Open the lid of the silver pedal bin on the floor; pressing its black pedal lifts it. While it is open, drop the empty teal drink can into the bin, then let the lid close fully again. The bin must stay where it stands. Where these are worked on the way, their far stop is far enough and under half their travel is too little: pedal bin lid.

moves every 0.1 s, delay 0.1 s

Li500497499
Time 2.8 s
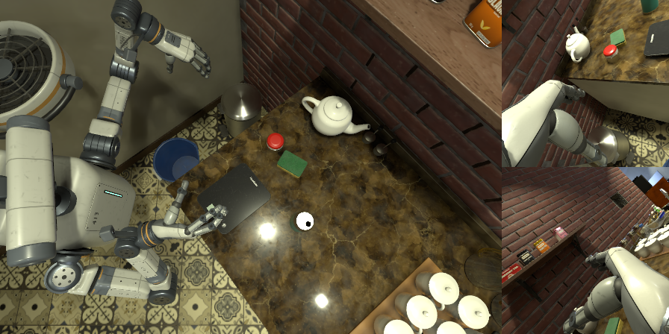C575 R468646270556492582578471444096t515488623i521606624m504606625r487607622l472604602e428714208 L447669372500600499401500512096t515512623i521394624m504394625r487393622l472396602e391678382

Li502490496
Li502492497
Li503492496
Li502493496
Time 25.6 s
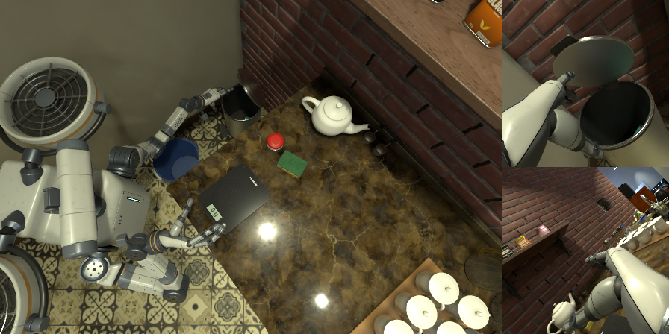C575 R464673262563492577573471438096t515488623i521606624m504606625r487607622l472604602e431739203 L451811422531594517431534436096t512506624i526356597m504394626r487394622l472395602e380775345

L468535488495501510500r501500500
L472539490496501509500t500503499
L476543491497500506500
L480544492498500504500
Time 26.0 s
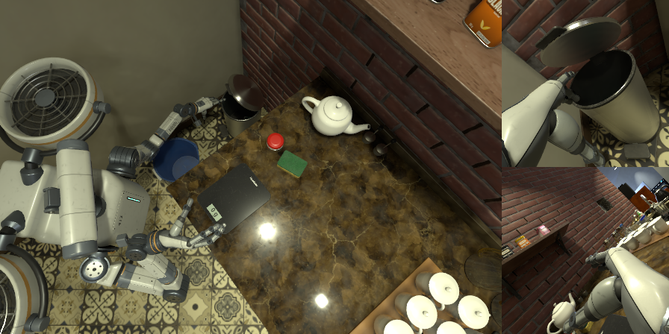C575 R464673262563492577573471438096t515488623i521606624m504606625r487607622l472604602e431739203 L438828417520597511427522435096t511512623i526356597m504394626r488393622l472395602e374776342

L485542494
L491537497
L496529499
L498522500
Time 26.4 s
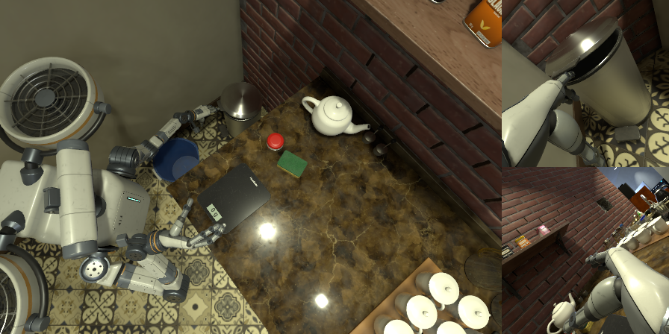C575 R464673262563492577573471438096t515488623i521606624m504606625r487607622l472604602e431739203 L434844415518598510427520435096t511513622i526357597m504394626r488393622l472395602e375776344

L498518500i501499498
L497515499i501498498
L492511497
L485506495i501499498
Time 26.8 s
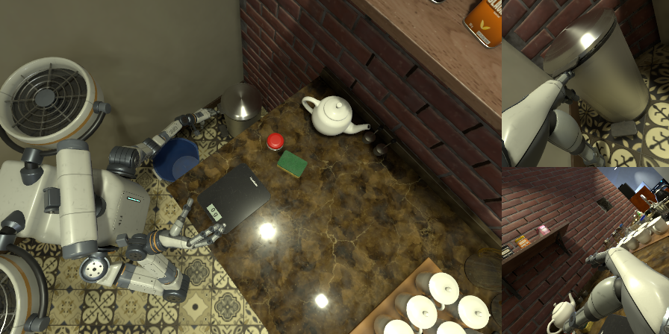C575 R464673262563492577573471438096t515488623i521606624m504606625r487607622l472604602e431739203 L432851414518598510427520435096t511513622i527355595m504394626r488393622l472395602e377775345

L475499490i500498498
L469490488e468504479
L469479488i500498498e465502477
L473472490i500498498
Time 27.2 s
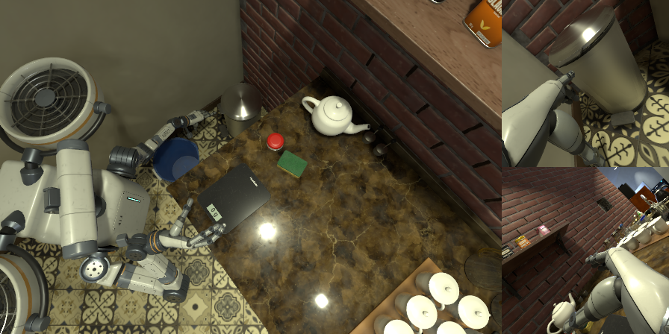C575 R464673262563492577573471438096t515488623i521606624m504606625r487607622l472604602e431739203 L420847410518598510427520435096t511513622i527355595m504394626r488393622l472395602e366777337

L478473492i500498498
L483479493
L491488496
Li500501502
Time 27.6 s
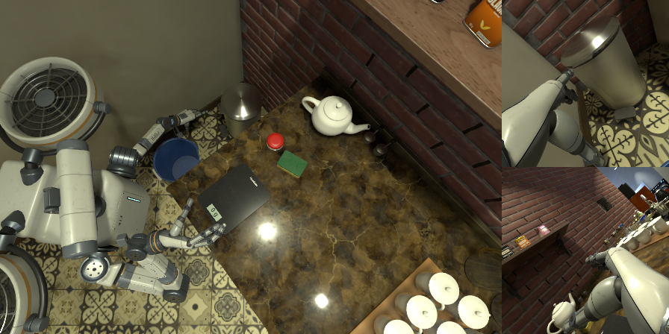C575 R464673262563492577573471438096t515488623i521606624m504606625r487607622l472604602e431739203 L413838407518598510427520435096t511513622i527353593m504394626r488393622l472395602e356775332

hold
Li500501501
L500500500i500498498
Li500498498
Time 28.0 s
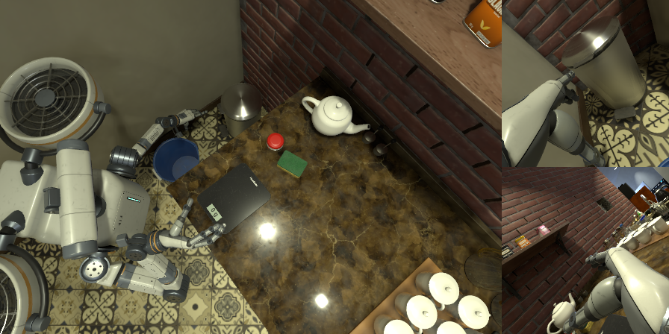C575 R464673262563492577573471438096t515488623i521606624m504606625r487607622l472604602e431739203 L413838407518598510427520435096t511513622i527355596m504394626r488393622l472395602e356775332

hold
hold
Li500498498
hold
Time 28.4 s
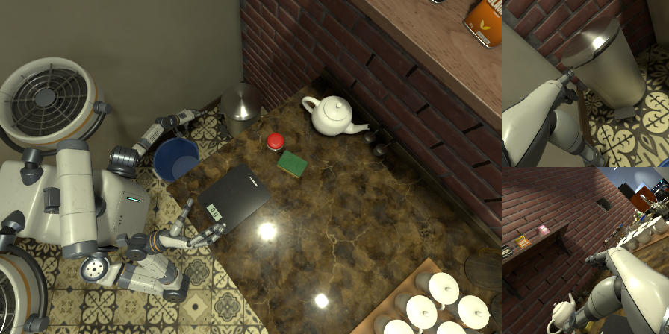C575 R464673262563492577573471438096t515488623i521606624m504606625r487607622l472604602e431739203 L413838407518598510427520435096t511513622i527354594m504394626r488393622l472395602e356775332

Li500499498
Li500501502
Li500503504
hold
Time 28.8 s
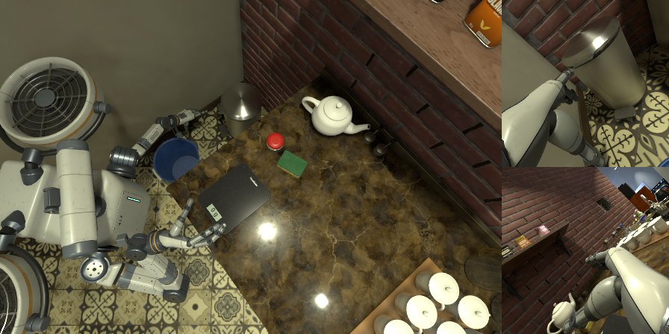C575 R464673262563492577573471438096t515488623i521606624m504606625r487607622l472604602e431739203 L413838407518598510427520435096t511513622i527354594m504394626r488393622l472395602e356775332

Li500501501
hold
Li500501500
Li500501501
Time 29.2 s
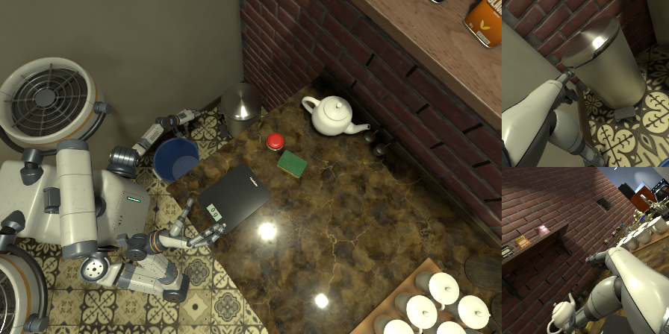C575 R464673262563492577573471438096t515488623i521606624m504606625r487607622l472604602e431739203 L413838407518598510427520435096t511513622i527356596m504394626r488393622l472395602e356775332

done
